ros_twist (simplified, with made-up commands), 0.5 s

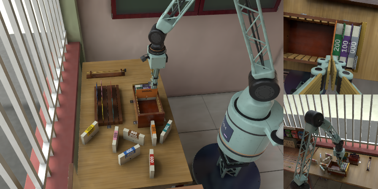R 549 -219 169, 0 0 -100, 1 -100 0, 1. Base. Camera 798 876 1156, -12 -71 -69, -99 14 2

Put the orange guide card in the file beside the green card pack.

twist: {linear: {x: 0.003, y: 0.000, z: -0.043}, angular: {x: 0.00, y: 0.01, z: 0.00}}
gripper: {position: 0.000}
cmd_vel: {linear: {x: 0.000, y: 0.000}, angular: {z: 0.000}}
